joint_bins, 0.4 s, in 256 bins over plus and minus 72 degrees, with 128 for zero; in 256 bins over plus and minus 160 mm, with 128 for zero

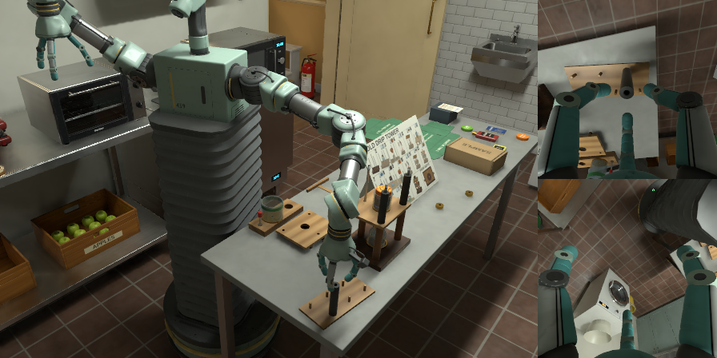R joints -29 134 68 100 -97 136 91, 364 -267 607, 0 0 -100, 0 100 0, 142, tips 0 -82 147, 71 41 147, -71 41 147. L joints 67 73 -84 68 -115 86 -31, 430 613 140, 0 0 -100, 100 -1 0, 53, tips 0 34 146, 30 -18 146, -30 -17 146. Torso joints 485. Base. Camera 1355 809 1001, -79 -33 -51, -38 92 -1

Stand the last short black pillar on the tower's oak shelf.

128 128 128 128 128 128 128 255 128 128 128 128 128 128 128 128 128 124 125 128 123 130 124 128 75 128 122 128 124 130 128 132 130 128 128 128 128 128
